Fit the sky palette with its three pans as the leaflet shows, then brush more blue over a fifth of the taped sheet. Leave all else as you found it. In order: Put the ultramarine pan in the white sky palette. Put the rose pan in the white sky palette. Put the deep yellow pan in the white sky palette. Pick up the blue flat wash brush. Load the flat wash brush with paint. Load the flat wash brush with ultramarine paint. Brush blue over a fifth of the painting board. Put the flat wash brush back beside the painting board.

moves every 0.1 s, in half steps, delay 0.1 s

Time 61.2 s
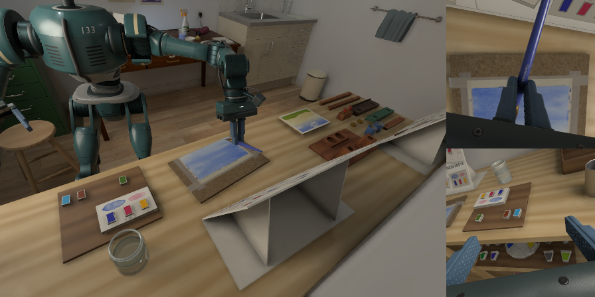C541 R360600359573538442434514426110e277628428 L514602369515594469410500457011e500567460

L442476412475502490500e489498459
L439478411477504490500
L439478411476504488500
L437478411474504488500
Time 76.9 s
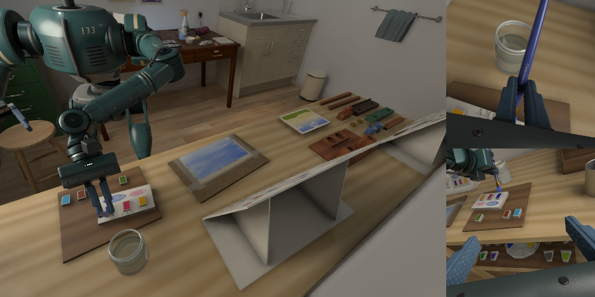C541 R360600359573538442434514426110e277628428 L443612312541565435415500447011e461562409

L504512493
L488508518
L480502532
L484500525
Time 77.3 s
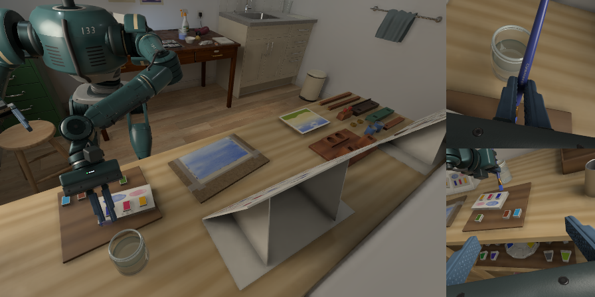C541 R360600359573538442434514426110e277628428 L443614312540564435415500447011e462562409

L494500510
hold
hold
L497492497502508499500
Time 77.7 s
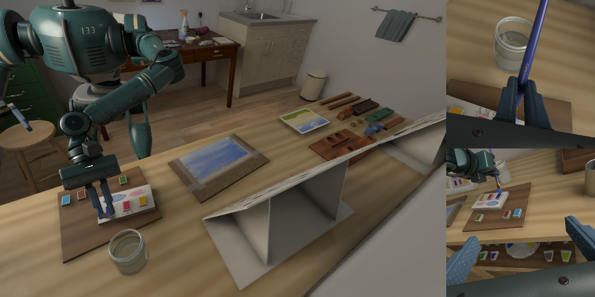C541 R360600359573538442434514426110e277628428 L442614315541564435415500447011e463562410

L495486495502516501500
L492488500501522502500
L489498505501520502500
L493506504500512500500
